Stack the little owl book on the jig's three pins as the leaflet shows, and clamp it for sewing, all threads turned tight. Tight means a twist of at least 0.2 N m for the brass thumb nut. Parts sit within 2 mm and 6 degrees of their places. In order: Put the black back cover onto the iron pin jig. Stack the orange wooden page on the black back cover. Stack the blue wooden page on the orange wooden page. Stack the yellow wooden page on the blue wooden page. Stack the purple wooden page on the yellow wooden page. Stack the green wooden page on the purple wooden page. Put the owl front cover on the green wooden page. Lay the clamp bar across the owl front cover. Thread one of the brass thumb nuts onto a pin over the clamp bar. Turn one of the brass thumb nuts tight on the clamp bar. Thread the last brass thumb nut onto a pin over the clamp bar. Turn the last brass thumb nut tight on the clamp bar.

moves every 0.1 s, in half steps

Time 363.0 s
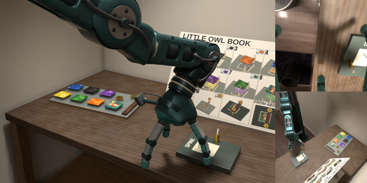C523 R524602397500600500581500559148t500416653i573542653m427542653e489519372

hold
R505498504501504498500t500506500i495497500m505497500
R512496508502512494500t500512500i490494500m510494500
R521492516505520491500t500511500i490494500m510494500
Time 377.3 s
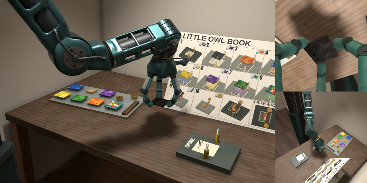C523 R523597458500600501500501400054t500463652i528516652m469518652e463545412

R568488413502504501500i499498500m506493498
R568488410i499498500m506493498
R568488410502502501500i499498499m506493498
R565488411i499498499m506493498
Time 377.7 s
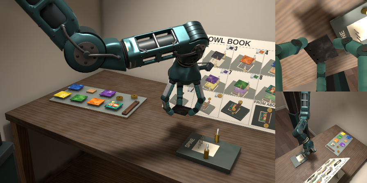C523 R535595442499600502498502400054t500463652i528516652m469518652e473540405

R559488414i500498499m506493498
R550490424i500498500m506493498
R542492436i500498500m506493498
R531494453500500500500i500497500m506493498
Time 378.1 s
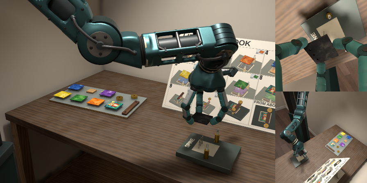C523 R548593424498600503498503400054t500463652i529517652m469518652e483533399

R522494466i499497500m506493498
R511496481i499497500m506493498
Ri500497500m506493498
R500500500i500497499m506493498
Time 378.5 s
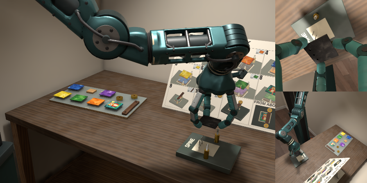C523 R551592419498600503498503400054t500463652i528516652m469518652e486530396

Ri500497499m506493498
Ri500497499m506493498
R500510500i500497500m506493498e500512500
R500526500i500497500m506493498e500528500
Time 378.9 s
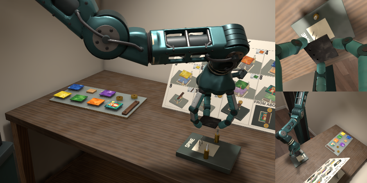C523 R551593419498600503498503400054t500463652i528516652m469518652e486531397

R500542500i500497500m506493498e500542500
R500546500i500497500m506493498e500546500
R500542500i500497500m506493498e500544500
R500526500i500497500m506493498e500530500
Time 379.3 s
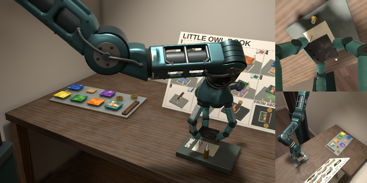C523 R551602419498600503498503400054t500463652i529516652m469518652e486540396

Ri500497499m506493498
Ri500497499m506493498
Ri500497499m506493498
Ri500497500m506493498
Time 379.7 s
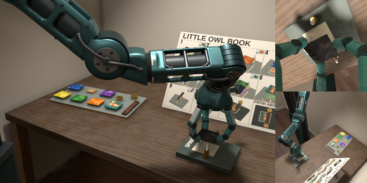C523 R551603419498600503498503400054t500463652i528516651m469518652e486541397

Ri500497500m506493498
R500502503i500497500m506493498
R502508507498498499500i500497500m506493498
R502508510i500497500m506493498
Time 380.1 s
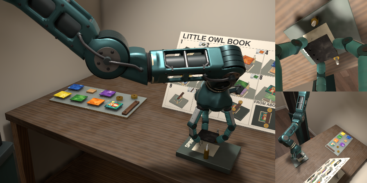C523 R551604420498600502498502400054t500463652i529517652m469518652e486541397

Ri500497500m506493498
Ri500497499m506493498
Ri500497499m506493498
Ri500497499m506493498
